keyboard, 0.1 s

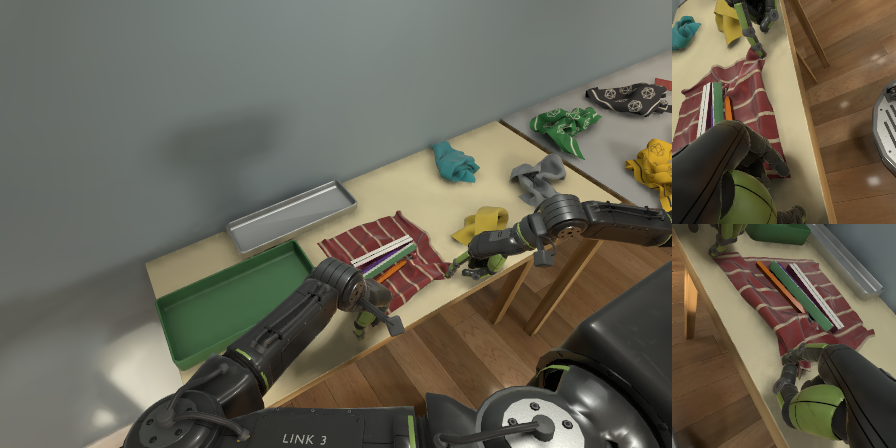R 295 725 497, -1 99 -15, -90 6 43, 0, tips 33 78 95, 29 111 121, 5 40 64, -10 38 59, -22 37 55. L 49 716 382, -11 98 -14, -66 -18 -73, 18, tips 15 -23 124, 15 -70 125, 6 -43 74, -10 -40 66, -21 -39 60. Base. Camera 1515, -2 74 68, 100 2 0

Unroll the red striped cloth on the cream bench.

R> d4 s3
